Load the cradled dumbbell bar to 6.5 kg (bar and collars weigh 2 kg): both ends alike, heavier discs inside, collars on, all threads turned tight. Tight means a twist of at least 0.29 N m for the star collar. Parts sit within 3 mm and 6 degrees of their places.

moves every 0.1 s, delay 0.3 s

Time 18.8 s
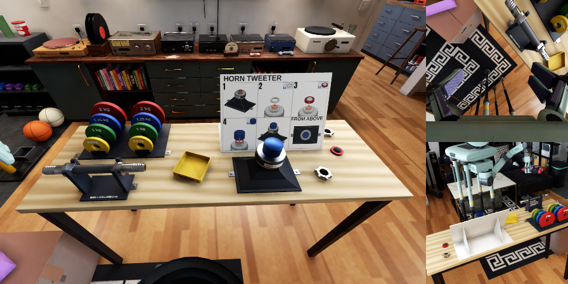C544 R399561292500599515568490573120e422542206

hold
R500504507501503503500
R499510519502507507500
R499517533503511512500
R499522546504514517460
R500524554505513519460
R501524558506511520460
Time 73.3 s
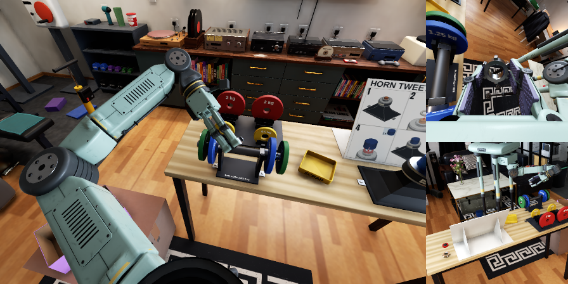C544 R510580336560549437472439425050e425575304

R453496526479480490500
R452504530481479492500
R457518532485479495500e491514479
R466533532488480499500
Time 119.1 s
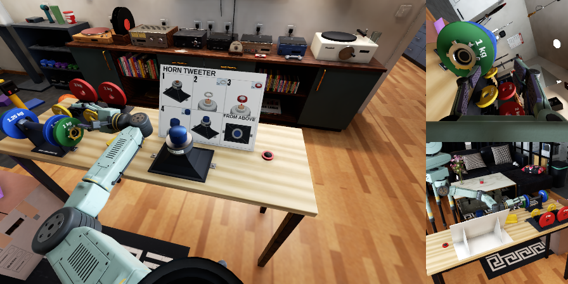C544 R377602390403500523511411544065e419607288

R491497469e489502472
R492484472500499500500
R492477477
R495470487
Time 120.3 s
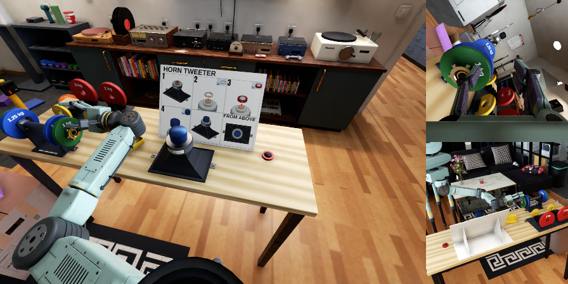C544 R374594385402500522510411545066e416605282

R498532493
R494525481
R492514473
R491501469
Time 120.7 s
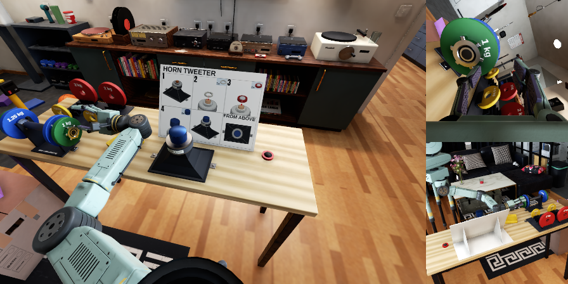C544 R375604390402500522510411544065e419607288

R491488468
R493480477e490493480
R495472487e491486490
R499467500
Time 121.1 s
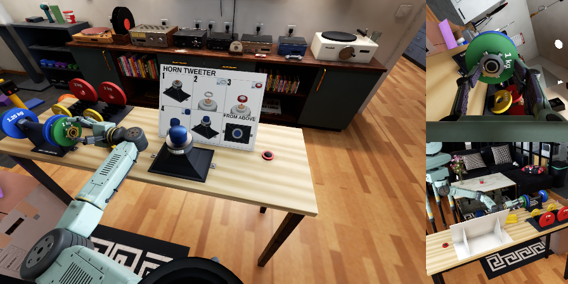C544 R372609380403500523510411544066e417612278

R502466513
R504480523
R506491530
R507505532
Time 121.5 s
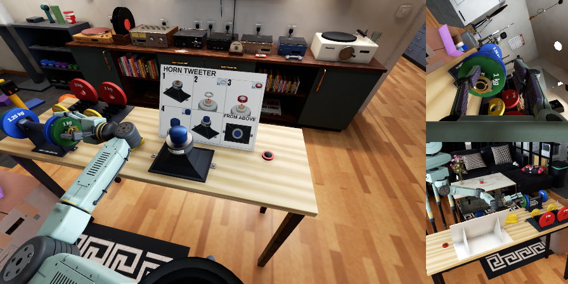C544 R371599375403500522510411544066e413608273

R507515530
R505522521
R502529509
R498532495e501513493
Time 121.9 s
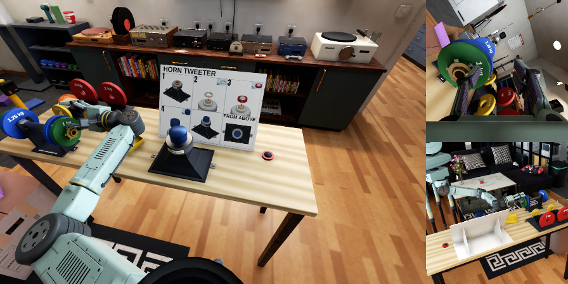C544 R372595387402500522510411545066e416605284

R495529485
R493518477
R492504471
R491490468
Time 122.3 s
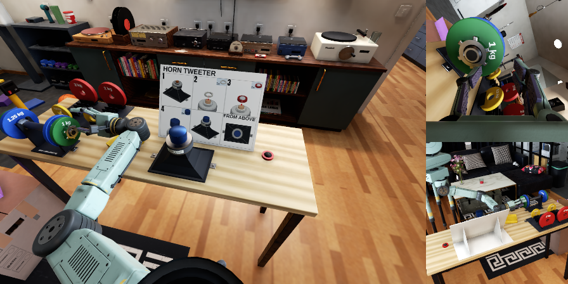C544 R373606389403500522511411544065e419608287

R492481472
R494474483
R497468495
R502467511e497480513
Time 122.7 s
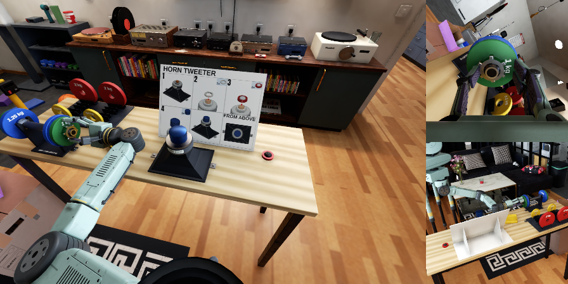C544 R371608380403500523510411544066e416612277

R504475522
R506485528
R507501531
R506514529
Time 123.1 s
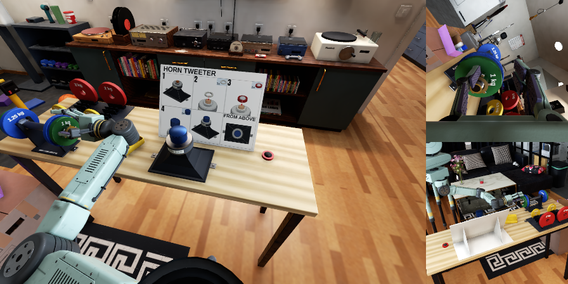C544 R369596378402500522510411545066e413607275

R506521525
R503528514
R499531499
R495529486
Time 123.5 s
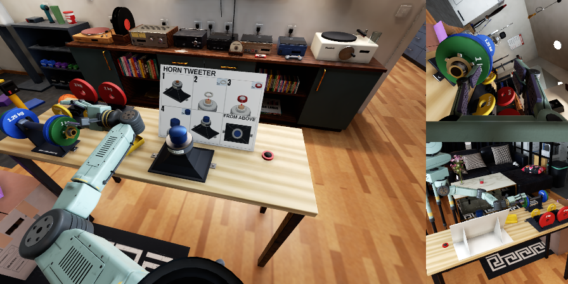C544 R371596388402500522510411545066e417604286

R493522476
R492511473e491507474
R492499474
R494492482
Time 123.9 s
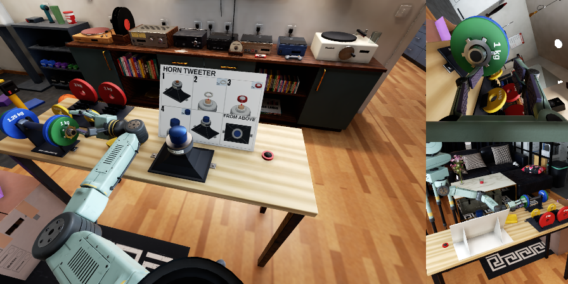C544 R371608389403500523511411544064e419609286

hold
hold
hold
R500499499500500500474
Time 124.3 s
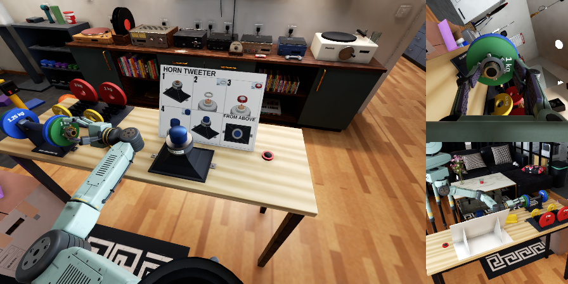C544 R369609381403500523510411544066e416612277

R499502498
R498504497
R498503498
hold
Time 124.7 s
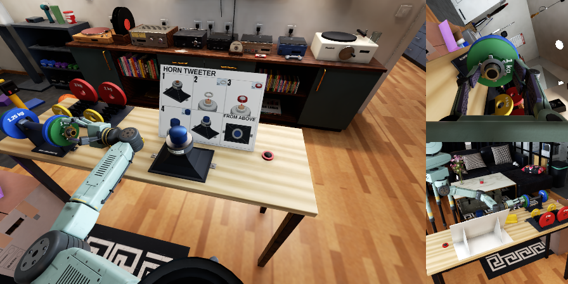C544 R369609380403500523510411544063e416612277

hold
R498500500490500503500
R498500501479500505500
R498500501474500506500
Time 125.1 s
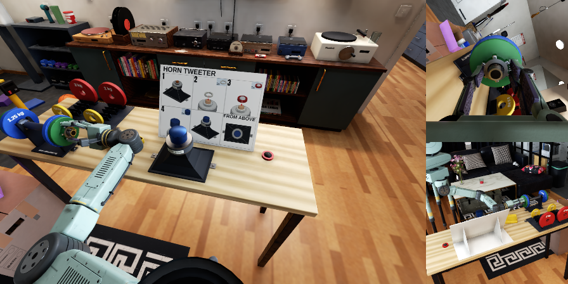C544 R368610379403501523510411544051e416612276

R498499501475500506500
R498499501476500506500
R498499501479500505500e495483503
R498499501485500504500
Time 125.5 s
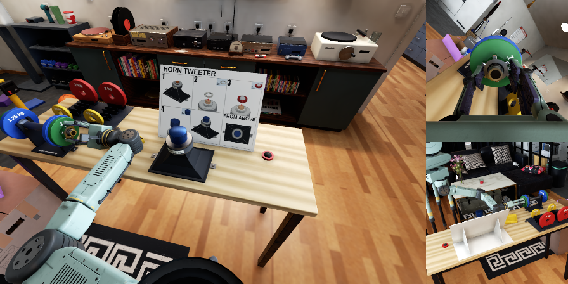C544 R368611380403500523515427567050e414609276

R498499501491500502500
R498499501495500501500
hold
hold
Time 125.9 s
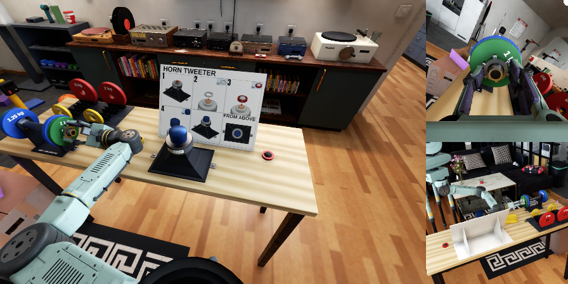C544 R368611380403500523519447583050e413603277

R498499501496500501500
R498499501493500502500
hold
hold
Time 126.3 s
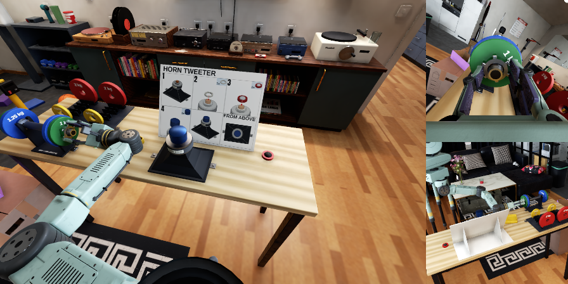C544 R368611380403500523519449584050e412602277

R500500500500500500500
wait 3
R500500500500500500522
hold
hold
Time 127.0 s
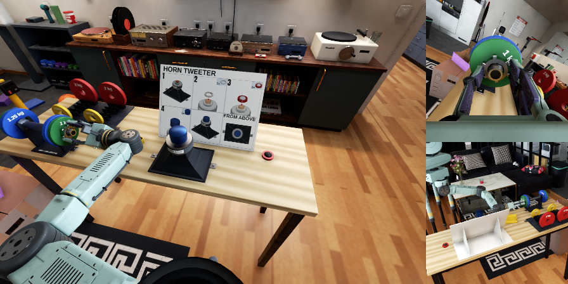C544 R368611380403500523520452586050e412602277

hold
hold
hold
hold
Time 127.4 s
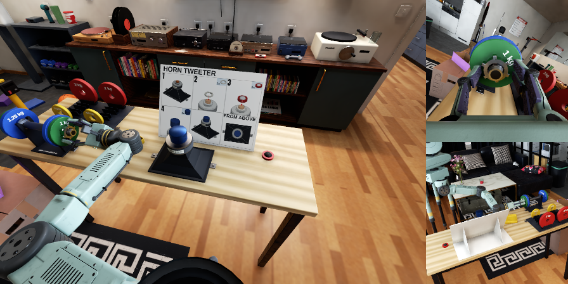C544 R368611380403500523520452586068e412602277

R509500498498500501500
R519499496497500501500
R526494494498503499500
R525489492499507496500
R516484492499511494500
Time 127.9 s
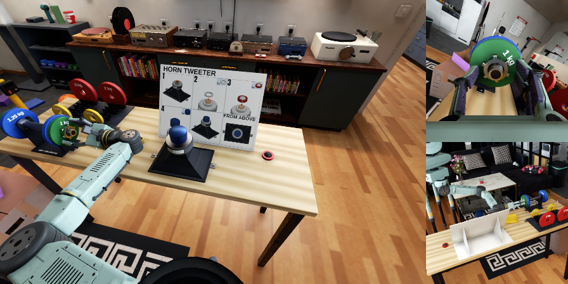C544 R370611379403500523520453586072e412602277

R507481494498514493500
R501479495498515493500
R500478495499515493500
R500479495499515493500
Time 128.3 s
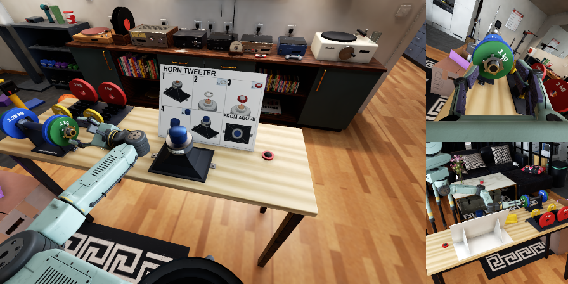C544 R379607376405505532526455585072e410600271

R500481495498514493500
R500485496498511494500e496486476
R500490498499508496500e497489481
R500494499500505498500
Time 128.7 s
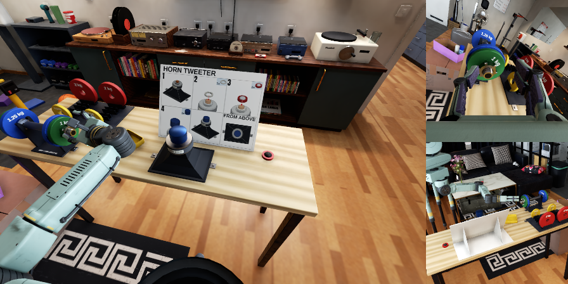C544 R380599375414514548538453580072e406595257

hold
hold
hold
hold
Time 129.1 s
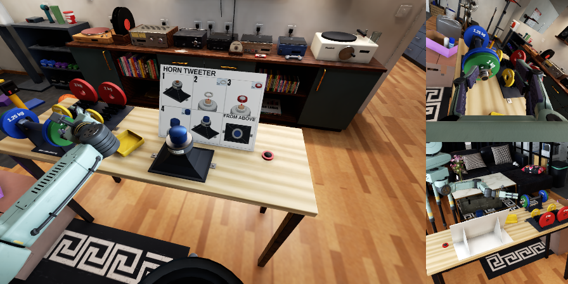C544 R380593373423521561546452575072e405591249

hold
hold
hold
hold
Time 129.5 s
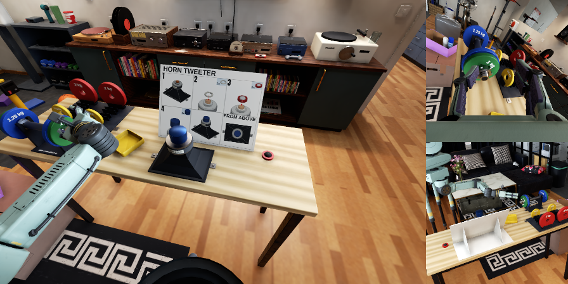C544 R380593373424521561546452574072e405591249

hold
hold
hold
hold
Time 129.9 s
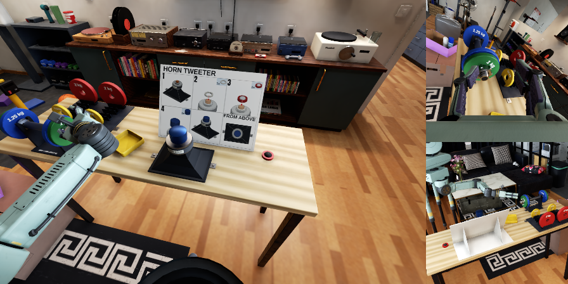C544 R380593373423521561546452575072e405591249

done
